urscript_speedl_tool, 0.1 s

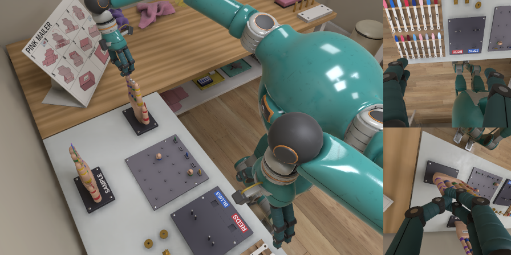R -218 641 744, 21 96 -19, 77 -28 -57, 0, tips 0 0 142, 12 4 146, -12 -4 142. L 145 549 230, 0 100 0, -44 0 90, 126, tips 0 75 145, 12 -74 147, -12 -74 147. Base. Camera 851, 1 79 62, 100 -1 0

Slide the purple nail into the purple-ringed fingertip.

speedl(in_tool([0.002, -0.008, 0.037, 0.00, 0.00, 0.00]), a=5) # right
rq_move(255) # right
set_thumb([0.000, 0.000, 0.000]) # right
set_index([0.000, 0.000, 0.000]) # right
set_middle([0.000, 0.000, 0.000]) # right
speedl(in_tool([0.000, 0.000, 0.000, 0.00, 0.00, 0.00]), a=5) # left
rq_move(0) # left
set_thumb([0.000, 0.000, 0.000]) # left
set_index([0.000, 0.000, 0.000]) # left
set_middle([0.000, 0.000, 0.000]) # left
set_base([0.000, 0.000, 0.00])
